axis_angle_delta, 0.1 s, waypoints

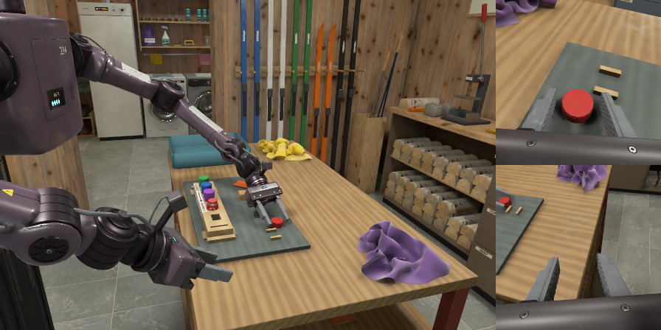R 485 -292 1033, 71 42 -57, 50 -86 -1, 45. L 653 102 893, 37 -76 -53, -90 -44 0, 52. Base. Camera 505 -786 1414, 6 93 -36, 100 -6 1

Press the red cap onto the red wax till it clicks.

right position: -0.1 0.1 0.0; rotation: -0.86 -0.43 0.29 0.1
left position: 0.0 -0.1 -0.1; rotation: 0.27 -0.83 0.48 0.1
base: 0.0 0.0 0.0
